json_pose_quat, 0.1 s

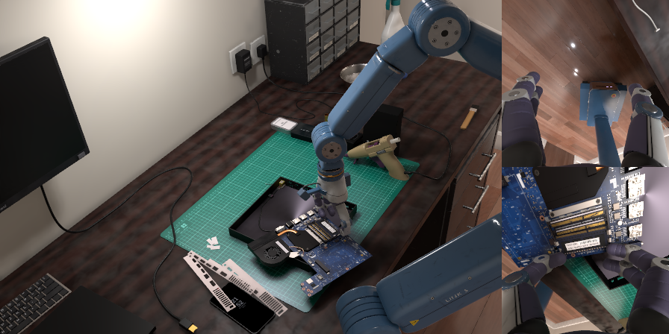R 566 -279 42, -3 7 -100, 24 -97 -7, 52, tips 0 -36 135, 12 36 134, -12 32 133. L 658 226 130, 0 0 -100, 0 -100 0, 126, tips 0 75 145, 12 -74 147, -12 -74 147. Camera 810 625 958, -5 -79 -61, -98 14 -10
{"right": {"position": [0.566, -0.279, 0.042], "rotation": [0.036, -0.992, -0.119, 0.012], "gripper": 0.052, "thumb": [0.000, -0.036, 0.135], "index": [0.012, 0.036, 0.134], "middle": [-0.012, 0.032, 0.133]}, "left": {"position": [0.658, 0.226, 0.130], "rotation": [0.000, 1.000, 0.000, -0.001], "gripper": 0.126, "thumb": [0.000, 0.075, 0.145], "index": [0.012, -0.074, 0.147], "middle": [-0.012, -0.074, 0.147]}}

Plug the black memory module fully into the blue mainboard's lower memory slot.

{"right": {"position": [0.567, -0.279, 0.039], "rotation": [0.035, -0.992, -0.119, 0.012], "gripper": 0.035, "thumb": [0.000, -0.030, 0.133], "index": [0.012, 0.028, 0.131], "middle": [-0.012, 0.028, 0.130]}, "left": {"position": [0.659, 0.225, 0.129]}}
